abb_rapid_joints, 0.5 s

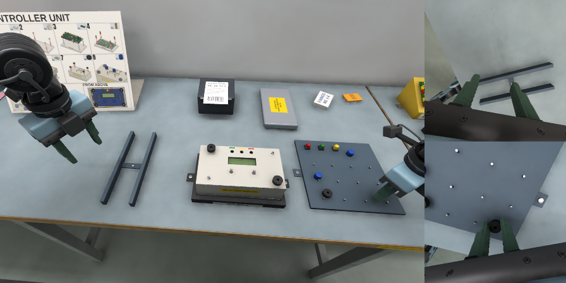R joints 107 71 -92 111 82 -80 8, 450 -386 831, 0 0 -100, 53 -85 0, 20. L joints 134 61 -109 111 -85 83 -70, 471 319 917, -1 0 -100, 87 -48 -1, 55. Torso joints 393. Base. Head 4 50. Camera 196 5 1292, 64 5 -77, 7 -100 0
T_ROB_R: MoveAbsJ [107.5,71.2,-92.4,110.7,82.2,-79.8,8.5], vmax, fine, tool0;
T_ROB_R: g_MoveTo 19.9;
T_ROB_L: MoveAbsJ [133.5,60.6,-109.3,111.1,-84.5,82.6,-70.1], vmax, fine, tool0;
T_ROB_L: g_MoveTo 55.2;
Set_torso [392.6];
Set_base [0.0,0.0,0.0];
Set_head [4.0,49.9];

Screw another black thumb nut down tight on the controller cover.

T_ROB_R: MoveAbsJ [114.8,68.8,-92.8,112.3,86.7,-85.3,-0.8], vmax, fine, tool0;
T_ROB_R: g_MoveTo 0.0;
T_ROB_L: MoveAbsJ [133.8,60.7,-109.2,111.2,-84.4,82.8,-70.1], vmax, fine, tool0;
Set_torso [391.2];
Set_base [0.2,0.1,0.0];
